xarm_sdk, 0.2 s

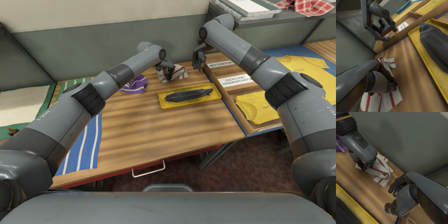R 720 -165 875, -28 -3 -96, 90 34 -27, 27, tips 17 25 124, 25 69 124, 6 69 124, -13 40 66. L 725 -2 797, 1 0 -100, -56 83 -1, 0, tips 17 -44 124, 24 -52 125, 6 -47 125, -13 -41 58. Base. Head 0 55. Camera 122 0 1305, 57 0 -82, 0 -100 0
right.set_servo_cartesian([719.7, -164.7, 874.8, -164.3, -3.9, 109.5])
right.set_gripper_position(243)
right.move_thumb(16.9, 24.8, 123.5)
right.move_index(25.5, 68.6, 124.4)
right.move_middle(5.6, 69.0, 124.5)
right.move_ring(-13.1, 39.9, 66.4)
left.set_servo_cartesian([725.3, -1.7, 797.0, -179.7, 0.4, -146.1])
left.set_gripper_position(0)
left.move_thumb(16.6, -44.0, 124.0)
left.move_index(23.9, -52.1, 125.4)
left.move_middle(5.6, -47.1, 124.6)
left.move_ring(-13.4, -41.0, 57.9)
base.move(0.0, 0.0, 0.0)
head.move(-0.1, 55.0)

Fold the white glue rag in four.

right.set_servo_cartesian([720.1, -164.7, 874.4, -164.2, -3.9, 109.5])
right.set_gripper_position(244)
right.move_thumb(16.9, 24.7, 123.5)
right.move_middle(5.6, 69.3, 124.4)
right.move_ring(-13.2, 39.8, 66.4)
left.set_servo_cartesian([725.5, -1.7, 796.8, -179.8, 0.4, -146.1])
left.move_thumb(19.6, -65.2, 115.5)
left.move_index(22.9, -39.3, 120.5)
left.move_middle(5.6, -37.6, 119.1)
left.move_ring(-13.3, -41.4, 57.5)
